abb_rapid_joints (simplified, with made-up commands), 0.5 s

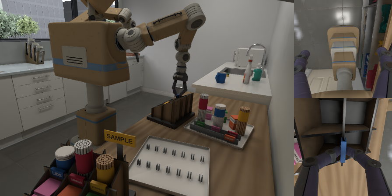R joints -42 126 14 121 -48 7 58, 296 -427 972, -1 2 -100, 13 99 2, 3, tips 0 -10 145, 0 10 146. L joints 130 -13 -107 79 -72 43 -88, 348 -5 1152, 0 0 -100, 0 -100 0, 126, tips 0 75 146, 0 -74 147. Torso joints 581. Base. Camera -722 -811 1309, 81 49 -32, 52 -85 3
T_ROB_R: MoveAbsJ [-41.7,125.7,13.9,120.7,-47.8,7.3,58.3], v10, fine, tool0;
T_ROB_R: g_MoveTo 3.1;
T_ROB_R: Set_thumb [0.0,-9.8,145.1];
T_ROB_R: Set_index [0.0,9.8,145.9];
T_ROB_L: MoveAbsJ [129.9,-12.6,-106.5,78.5,-72.3,42.6,-87.8], v10, fine, tool0;
T_ROB_L: g_MoveTo 126.1;
T_ROB_L: Set_thumb [0.0,74.6,146.0];
T_ROB_L: Set_index [0.0,-74.0,146.6];
Set_torso [581.3];
Set_base [0.0,0.0,0.0];

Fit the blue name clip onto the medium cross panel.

T_ROB_R: MoveAbsJ [-48.2,125.8,14.6,118.8,-44.4,3.9,57.6], v60, fine, tool0;
T_ROB_R: g_MoveTo 0.0;
T_ROB_R: Set_thumb [0.0,10.9,133.8];
T_ROB_R: Set_index [0.0,-21.4,126.6];
T_ROB_L: MoveAbsJ [129.9,-12.7,-106.6,78.3,-72.3,42.7,-87.9], v10, fine, tool0;
Set_base [0.1,0.0,0.0];
